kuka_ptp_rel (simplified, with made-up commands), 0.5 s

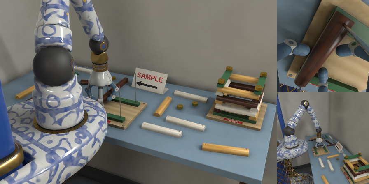R joints -44 37 -23 131 44 21 61, 368 136 824, -1 0 -100, 21 -98 -1, 48, tips 0 -33 133, 27 16 132, -27 16 133. Torso joints 562. Base. Camera -441 -683 1463, 70 55 -46, 61 -79 0

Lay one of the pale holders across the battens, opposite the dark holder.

PTP_REL {A1 -9.04, A2 -7.98, A3 -10.60, A4 0.58, A5 -9.11, A6 8.47, A7 8.34}
GRIP(43.3)
SET_thumb({thumb_x 0.0, thumb_y 1.7, thumb_z -0.3})
SET_index({index_x -2.5, index_y -1.9, index_z -1.7})
SET_middle({middle_x 2.9, middle_y -2.1, middle_z -1.6})
